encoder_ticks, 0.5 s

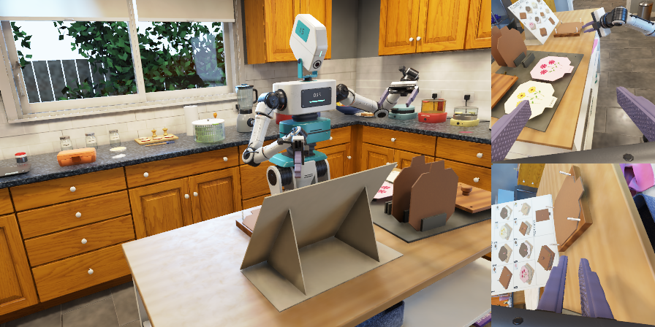R joints 7 29 -13 125 -23 -86 -36, 523 -403 112, 71 -56 -43, -33 27 -90, 18. L joints 22 62 18 109 120 -93 141, 405 280 313, 27 -82 -50, -95 -30 -3, 128. Torso joints 392. Base. Camera 1584 -1165 535, -86 43 -28, 46 89 -6
2128,2373,1896,3466,1787,1070,1637,18,2296,2759,2249,3284,3416,995,3650,128,392,0,0,2048

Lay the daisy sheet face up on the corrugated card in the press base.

2153,2226,1748,3342,1553,998,1759,18,2295,2758,2250,3284,3416,995,3649,128,392,0,0,2048
